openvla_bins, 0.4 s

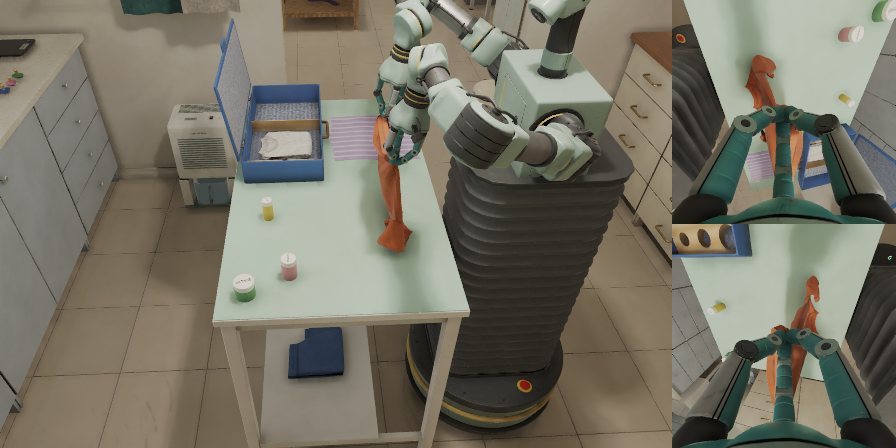R 131 -300 1429, -22 74 64, 87 45 -22, 0, tips 0 -4 148, 8 7 149, -6 4 148. L 142 -154 1263, -21 74 64, -82 22 -52, 0, tips 0 7 147, 4 -3 147, -9 -7 148. Base. Camera 1855, -1 -75 -66

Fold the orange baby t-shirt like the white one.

110 142 140 128 130 125 24 128 128 128 128 128 128 128 128 128 110 142 139 127 130 126 14 128 128 128 128 128 128 128 128 128 128 128 128
